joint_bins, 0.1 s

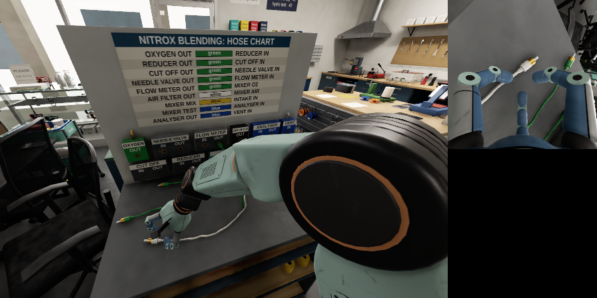R joints -21 12 111 41 35 -28, 423 281 45, 13 51 -85, 94 21 27, 36, tips 0 -26 133, 23 13 132, -23 13 132. Torso joints 149. Base. Head -17 32. Camera 69 183 562, 81 -25 -53, -30 -95 0

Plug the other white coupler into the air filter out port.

124 130 130 133 121 128 65 128 128 128 128 128 128 128 128 128 128 128 128 128 128 128
